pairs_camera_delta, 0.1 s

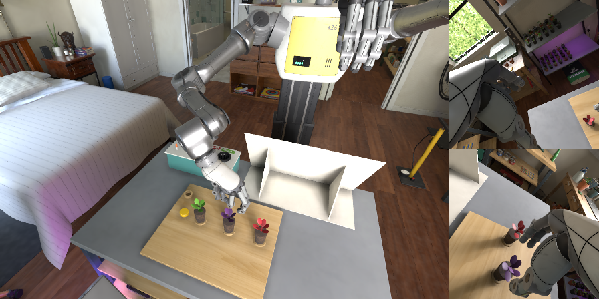R 14 155 687, 0 80 61, 83 34 -44, 65, tips 12 10 134, 26 91 135, 7 91 135, -11 43 71. L 217 -178 420, 0 80 60, 21 -59 78, 104, tips 9 10 133, 25 -112 135, 6 -113 135, -11 -113 131. Base. Camera 681, 0 -80 -60

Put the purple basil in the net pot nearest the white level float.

R: position x=+1 y=+20 z=+7 rotation rx=-0.6 ry=-1.3 rz=-0.7 grip=+1 thumb thumb_x=+0 thumb_y=+0 thumb_z=+0 index index_x=+0 index_y=+0 index_z=+0 middle middle_x=+0 middle_y=+0 middle_z=+0 ring ring_x=+0 ring_y=+0 ring_z=-1 | L: position x=+0 y=+0 z=+0 | base forward=+0 left=+0 turn_left=+0.0
